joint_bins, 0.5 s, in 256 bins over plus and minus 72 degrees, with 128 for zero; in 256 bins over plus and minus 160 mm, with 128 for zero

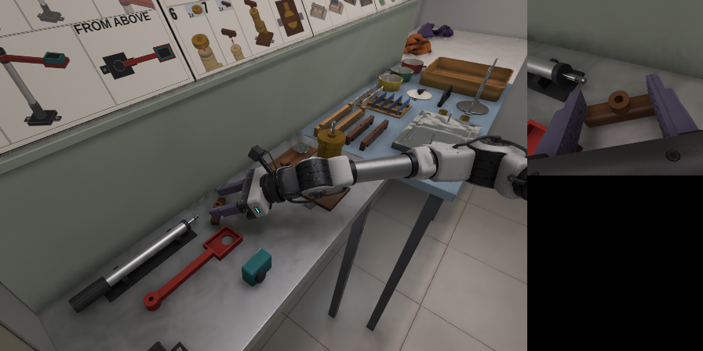R joints 60 75 -92 100 -139 31 37, 928 0 42, 84 34 -42, 38 -92 1, 57. Torso joints 617. Camera 600 351 501, 40 -66 -63, -86 -50 -2

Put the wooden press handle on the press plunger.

127 128 127 127 127 127 129 1 128
